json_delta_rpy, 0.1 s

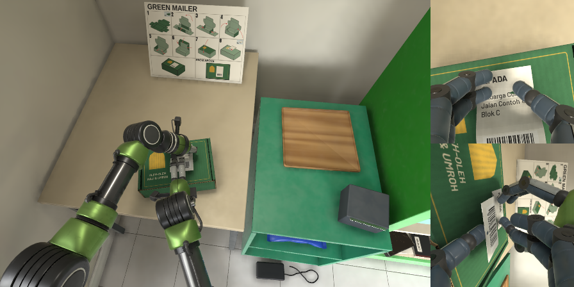R 679 -63 121, 92 9 -37, 37 4 93, 26, tips 0 -25 145, 12 18 146, -12 18 147. L 756 -59 100, 39 4 -92, -16 -98 -11, 23, tips 0 21 145, 12 -20 146, -12 -19 147. Base. Camera 339 -190 859, 49 1 -87, -4 -100 -4

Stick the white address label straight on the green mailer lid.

{"right": {"grip": 0.19, "thumb": {"thumb_x": 0.0, "thumb_y": 1.6, "thumb_z": 0.0}}, "left": {"grip": 0.20}}
